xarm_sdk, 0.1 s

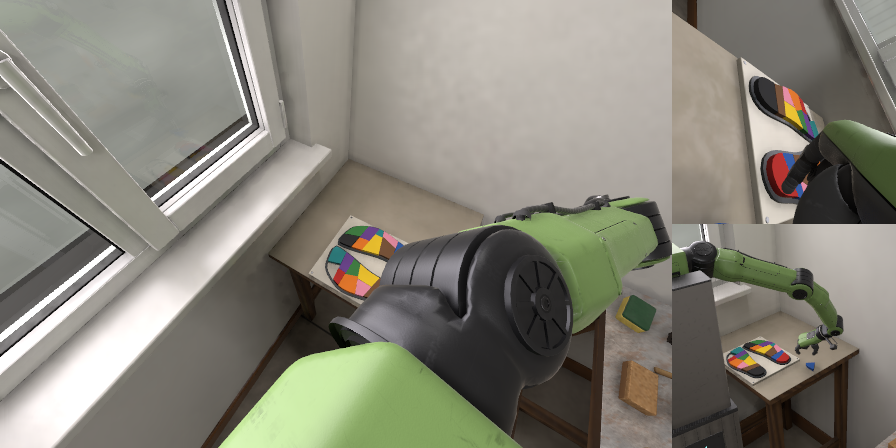R 85 -570 80, 41 -18 -90, 55 83 8, 32, tips 15 14 125, 15 79 125, 7 43 74, -10 40 66. Base. Head -49 56. Camera 97 -54 799, 37 -43 -82, -75 -66 0
arm.set_servo_cartesian([85.4, -570.3, 80.0, 174.8, 25.8, 144.1])
arm.set_gripper_position(281)
arm.move_thumb(15.0, 14.4, 124.9)
arm.move_index(15.2, 79.0, 125.1)
arm.move_middle(6.6, 43.3, 73.8)
arm.move_ring(-9.9, 40.3, 65.7)
base.move(0.0, 0.0, 0.0)
head.move(-48.7, 55.5)

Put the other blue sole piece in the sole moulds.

arm.set_servo_cartesian([77.4, -584.2, 84.2, 177.1, 29.9, 147.7])
arm.move_thumb(15.1, 14.4, 125.0)
arm.move_index(15.2, 79.4, 125.1)
arm.move_middle(6.6, 43.3, 73.4)
arm.move_ring(-9.9, 40.3, 65.5)
